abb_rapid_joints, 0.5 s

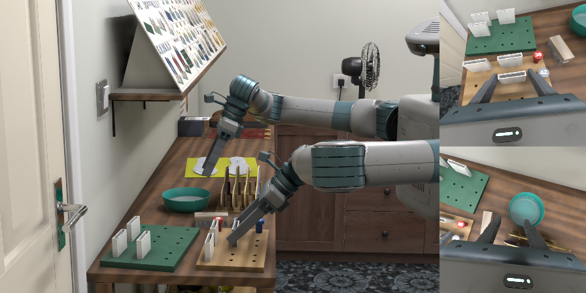R joints 87 50 -69 116 73 -101 70, 634 -283 948, 42 -7 -91, -16 -99 0, 64. L joints 97 23 -104 126 44 -78 96, 610 -2 853, 66 -20 -73, -29 -96 0, 86. Torso joints 563. Base. Camera 931 1588 1446, -17 -96 -22, -98 18 -1
T_ROB_R: MoveAbsJ [87.5,49.7,-68.6,116.4,72.5,-100.8,70.4], vmax, fine, tool0;
T_ROB_R: g_MoveTo 64.3;
T_ROB_L: MoveAbsJ [96.8,23.1,-104.0,126.1,43.6,-77.6,95.6], vmax, fine, tool0;
T_ROB_L: g_MoveTo 85.7;
Set_torso [562.8];
Set_base [0.0,0.0,0.0];

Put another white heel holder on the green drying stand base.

T_ROB_L: MoveAbsJ [97.2,23.1,-103.7,126.1,44.4,-77.8,95.4], vmax, fine, tool0;
T_ROB_L: g_MoveTo 57.8;
